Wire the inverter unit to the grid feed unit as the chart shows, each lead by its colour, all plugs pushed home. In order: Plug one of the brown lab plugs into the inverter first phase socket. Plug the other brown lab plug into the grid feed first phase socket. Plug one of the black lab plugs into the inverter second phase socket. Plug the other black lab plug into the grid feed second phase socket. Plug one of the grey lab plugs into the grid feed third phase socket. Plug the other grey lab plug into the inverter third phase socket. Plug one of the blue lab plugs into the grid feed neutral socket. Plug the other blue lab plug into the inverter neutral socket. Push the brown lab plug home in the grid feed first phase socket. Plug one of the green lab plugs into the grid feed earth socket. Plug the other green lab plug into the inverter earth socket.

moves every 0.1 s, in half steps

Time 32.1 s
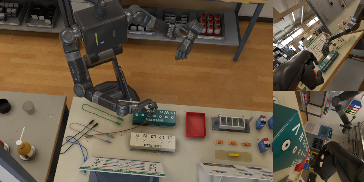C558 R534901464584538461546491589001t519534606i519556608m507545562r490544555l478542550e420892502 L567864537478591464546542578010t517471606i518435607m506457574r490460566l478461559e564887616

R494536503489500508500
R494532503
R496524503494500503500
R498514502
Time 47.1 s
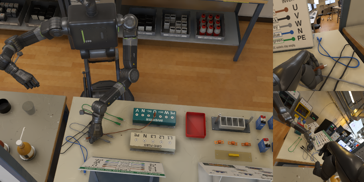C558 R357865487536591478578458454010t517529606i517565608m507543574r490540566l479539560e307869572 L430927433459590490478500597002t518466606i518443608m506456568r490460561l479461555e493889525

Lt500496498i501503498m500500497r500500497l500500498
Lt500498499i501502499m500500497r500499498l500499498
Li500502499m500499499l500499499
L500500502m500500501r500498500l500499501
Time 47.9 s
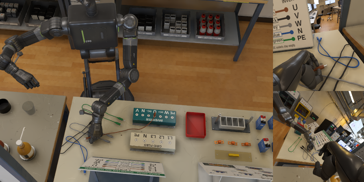C558 R357865487536591478578458454010t517529606i517565608m507543574r490540566l479539560e307869572 L430928433459590490478500597002t518466606i518442608m507456567r490459560l479459554e493889525

L500496502t500501500i500501500
L500492502500498502500i500499500
L501490504t500502500i500498500
L501494504500498500500t500503500i500497500
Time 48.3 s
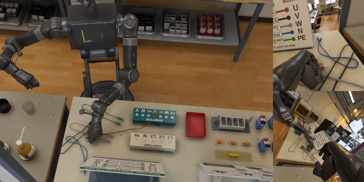C558 R357865487536591479578458454010t517529606i517565608m507543574r490540566l479539560e307869572 L430927433458590490477500597004t518467606i518441608m507456567r490459560l479459554e493889526

L501502504t500505501i499494500m500500502r500500502l500500502
L500510502t500503500m500500505r500501504
L500514502i499496500m500500506r500501505
L502512502r500501503l500500502e502498498
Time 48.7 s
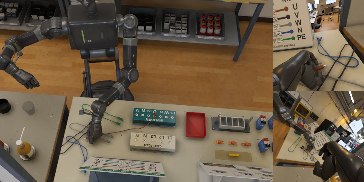C558 R357865488536591478578458454010t517529606i517565608m507543574r490540566l479539560e307869572 L430928434458590490476500597010t518471606i518435608m507457572r491460564l478459556e492890526

L502510502r500500502e505494495
Lm500500501r500500502l500500502
Lt499501502
Ll501501502
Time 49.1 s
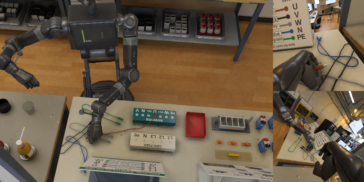C558 R357865488536591478578458454010t517529606i517565608m507543574r490540566l479539560e307869572 L430928434458590490477500597010t518470605i517435608m507457574r491460566l478460558e493889525

hold
Lt499502502m500500501
Lt500497501i501505500
Lt500496501
L504506499i501505500
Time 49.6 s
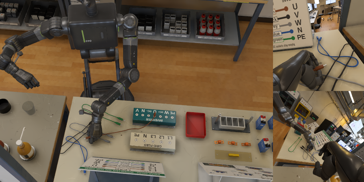C558 R357865488536591478578458454010t517529606i517565608m507543574r490540566l479539560e307869572 L430928434458590490477500597007t518470606i518438608m507457574r491460566l479460559e493889525

L504506499500498500500t500501501i501505500
Li500505500
Li500505500
Li500505500
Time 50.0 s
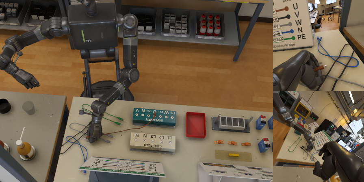C558 R357865488536591478578458454010t517529606i517565608m507543574r490540566l479539560e307869572 L430928434458590490476500597005t518470606i519444608m507457574r491460566l479460559e493889525

Li500505500
Lt499498500i500502499
L502500502t500490497i502508495m500500498r499500498l500500498
L502490502t501483493i503514490m500500497r500500497
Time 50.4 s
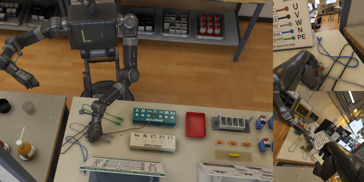C558 R357865488536591478578458454010t517529606i517565608m507543574r490540566l479539560e307869572 L430928434458590490476500597003t518469606i519446608m507457574r490460566l479460559e493889525

L504472499t502481491i504517488l500500497
L502456500m500500497r500500497
L502450500t501487493i503514491m500500497r500500497l501500498
L502458502t500492495i502510494m500500497l501499498
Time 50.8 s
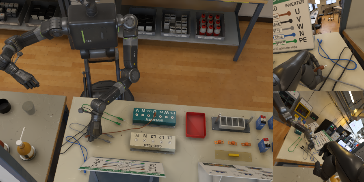C558 R357865487536591479578458454010t517529606i517565608m507543574r490540566l479539560e307869572 L430922434458590490476500597001t518467607i519445609m507457570r490460562l479460556e494888524

L502470502m500500497r500500497l501499498
L502482502m500500497l500500498
Lm500500497r500500497l500500498
hold
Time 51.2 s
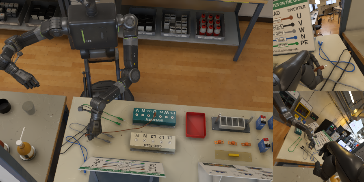C558 R357865487536591478578458454010t517529606i517565608m507543574r490540566l479539560e307869572 L430918433458590490476500597001t518467607i518445610m507456566r491460559l479460554e495887523

Lm500500497r500499498l500499498
hold
hold
L509498494m500499499r499499499l500499499
L520498486
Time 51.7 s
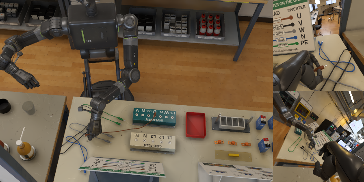C558 R357865487536591478578458454010t517529606i517565608m507543574r490540566l479539560e307869572 L430918433458590490476500597001t518467607i519445610m507456563r491459557l479459552e495887523

L539496468
L553498455r500499499
L565498445500498500500
L569498444
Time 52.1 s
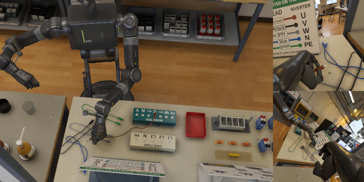C558 R357865487536591478578458454010t517529606i517565608m507543574r490540566l479539560e307869572 L439918426459590490476500597002t518467607i519445610m507456563r490458556l478458551e497883521

L563502447
L555508457
L535520471t500491495i502511493r500499500
L520532486t501489494i503513491
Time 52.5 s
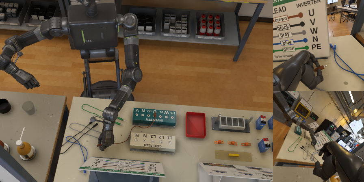C558 R357865487536591479578458454010t517529606i517565608m507543574r490540566l479539560e307869572 L449920417458590490475500597002t518467607i520445610m507456563r490458556l478458551e498878518

L507536497t501491495i502511492
L504534501t501492495i499511493
L502522502
L500512502
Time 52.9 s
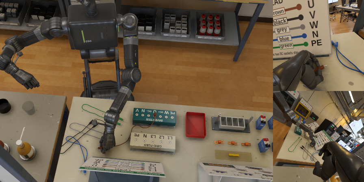C558 R357865487536591479578458454010t517529606i517565608m507543574r490540566l479539560e307869572 L450927416459590490475500597002t518467607i520445610m507456563r490457556l478458551e496879518

L500504502
hold
hold
hold
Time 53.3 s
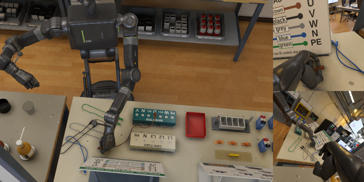C558 R357865487536591479578458454010t517529606i517565608m507543574r490540566l479539560e307869572 L450927416459590489475500597001t518467607i522446610m507456563r490457556l478458551e495879518

Lt500496498i499506496
Lt500500499i500500501
Lt500501500i500499500
Lt500502500i500498500
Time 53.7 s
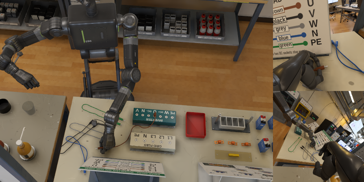C558 R357865487536591479578458454010t517529606i517565608m507543574r490540566l479539560e307869572 L450928416459590489475500597003t518467607i521445610m507456563r490457556l478458551e495879518

Lt500503500i500498499
Lt500504501i500497500
Lt500507501i500490499m500501504r500501502l500502502
Lt499503500i498492499m500500506r500502506l501502503
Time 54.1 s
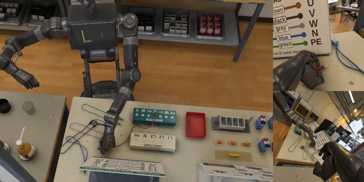C558 R357865487536591479578458454010t517529606i517565608m507543574r490540566l479539560e307869572 L450928416459590490475500597009t518472608i521440610m507456564r490458557l478458551e495879518

Lt500500499m499500507l501502506
Lt500497498i498499499m499500506r500501503l500501505
Li498500499m500501505r500500502l500501503
Lr500500502l500500502
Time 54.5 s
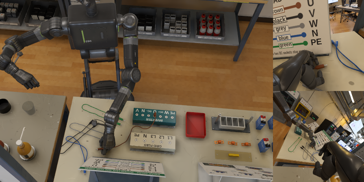C558 R357865487536591479578458454010t517529606i517565608m507543574r490540566l479539560e307869572 L450928416459590489475500597011t518472606i519435608m506456572r490459562l479461557e495879518

Lm500500502r500500503l500500502
L502500502
L502504502r500500502
L502506502
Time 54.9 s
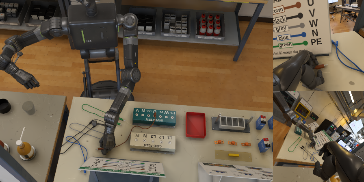C558 R357865487536591479578458454010t517529606i517565608m507543574r490540566l479539560e307869572 L450928416459590489475500597011t518471606i518435608m506457574r490460565l478461559e495879518

L501506504
L501504504
L503504504
L502504502
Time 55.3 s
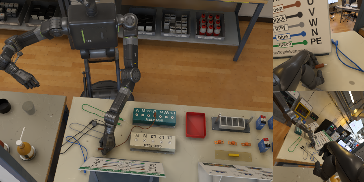C558 R357865487536591478578458454010t517529606i517565608m507543574r490540566l479539560e307869572 L450929416458590489475500597011t518471606i518435607m506457574r490460566l478461559e495879518

Lt499500501
hold
Li499500501
L502504502502502498500t499498501i500502501
L502504502500516498500t499495500i500505500
L502504502500528500500t500495500
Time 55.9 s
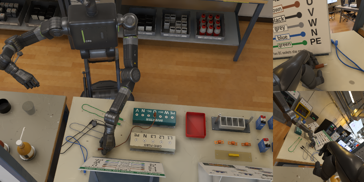C558 R357865488536591478578458454010t517529606i517565608m507543574r490540566l479539560e307869572 L450929416459591491478500598008t518470606i518436608m506457574r490460566l478461559e495879518

L504504501500524500500i501505500
L504504501500512500500i501505500
Lt499499500i500505500
L504504501t500503500i500501500
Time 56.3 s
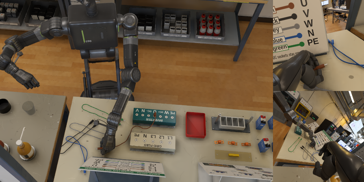C558 R357865487536591478578458454010t517529606i517565608m507543574r490540566l479539560e307869572 L450929416458591495489501599003t518466606i519441608m506457574r490460566l478461559e495877517

Lt500496497i501505497m500500499r500500499l501500499
Lt501489494i502511493m500500497r500500497l501500497
L503498504t501484492i503514491
L503488504m500500497r500500497
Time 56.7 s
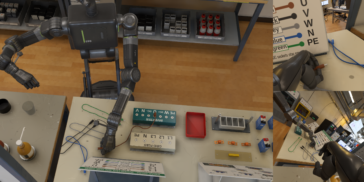C558 R357865487536591479578458454010t517529606i517565608m507543574r490540566l479539560e307869572 L450929416458591495489500599000t518465605i519443606m506457571r490460563l479461557e495877517

L503472504i503513493m500500497r500500497l500500498
L502456502t501490496i502510496m500500497l501499498e517490495
L502450502t500494498i501507498m500500497r500500497l501499498e519488492
L502454502t500494497i501507497m500500497r500500497l500499498
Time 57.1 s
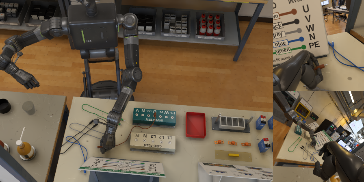C558 R357865487536591479578458454010t517529606i517565608m507543574r490540566l479539560e307869572 L450923416458591495489501599000t518465606i519443608m506456568r491460560l479460554e498876516

L500466502m500500497l500500498
L500478502m500500497r499499497l500500498
hold
Lm500499498l500499499
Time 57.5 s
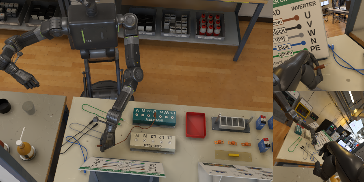C558 R357865487536591479578458454010t517529606i517565608m507543574r490540566l479539560e307869572 L450918416458591495489500599001t518465606i518443608m506456564r490459557l479460552e499875516

hold
hold
L513484502501502494500m500499499r500498499l500499499
L527466503499502486500
L547440501499502474500
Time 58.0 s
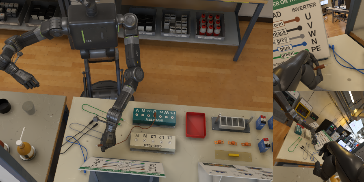C558 R357865487536591479578458454010t517529606i517565608m507543574r490540566l479539560e307869572 L452916416462592496490500599002t518465606i518443608m506455563r490457556l478458551e501874515

L564426502498504466500t501492496i502508495
L572414503498504460500t501490495i502510494
L578414505498504458500t501489494i502511493
L578416504498504458500t502487493i503512492
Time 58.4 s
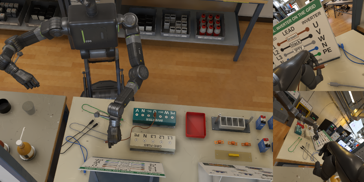C558 R357865487536591479578458454010t517529606i517565608m507543574r490540566l479539560e307869572 L466902417485599495492504600001t518465606i519443607m506455562r490457556l478458551e508867513

L580420503498504458500t502485492i503514492
L582422503500504457500t502484491i503515491
L586426504500504457500t502486492i503514492
L591432505498504458500t502487493i503512492e538452495
